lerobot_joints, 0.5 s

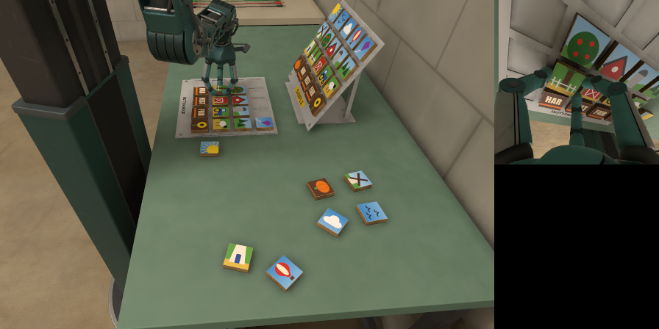R joints -87 4 84 15 -59 158, 73 353 851, -2 -15 -99, 27 -95 14, 42, tips 0 -51 154, 16 9 152, -17 10 152. Torso joints 835. Base. Camera 338 -499 1378, -14 71 -69, 98 21 1
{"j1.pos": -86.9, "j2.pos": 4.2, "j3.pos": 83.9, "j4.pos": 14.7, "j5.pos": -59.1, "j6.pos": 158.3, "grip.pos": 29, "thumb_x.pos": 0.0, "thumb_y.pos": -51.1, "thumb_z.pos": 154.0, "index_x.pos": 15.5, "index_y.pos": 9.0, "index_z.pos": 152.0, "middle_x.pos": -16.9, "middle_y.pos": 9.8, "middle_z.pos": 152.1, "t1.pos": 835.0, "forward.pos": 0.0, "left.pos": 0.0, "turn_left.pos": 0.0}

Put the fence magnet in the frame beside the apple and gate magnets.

{"j1.pos": -86.9, "j2.pos": 4.3, "j3.pos": 83.9, "j4.pos": 14.6, "j5.pos": -59.1, "j6.pos": 158.3, "grip.pos": 32, "thumb_x.pos": 0.0, "thumb_y.pos": -61.8, "thumb_z.pos": 154.0, "index_x.pos": 14.5, "index_y.pos": 8.1, "index_z.pos": 151.6, "middle_x.pos": -15.6, "middle_y.pos": 9.6, "middle_z.pos": 151.8, "t1.pos": 834.9, "forward.pos": 0.0, "left.pos": 0.0, "turn_left.pos": 0.0}
